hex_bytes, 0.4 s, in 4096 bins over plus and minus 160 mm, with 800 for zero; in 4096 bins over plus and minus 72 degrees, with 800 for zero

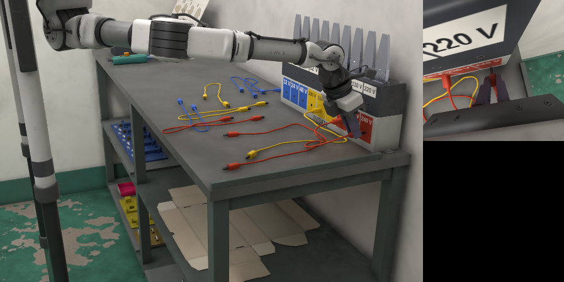R 355 440 1192, 41 90 15, 35 0 -94, 13. Base. Camera 489, 0 36 93, 100 1 0

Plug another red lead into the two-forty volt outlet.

88A80B84280A8067FBFFF800800800
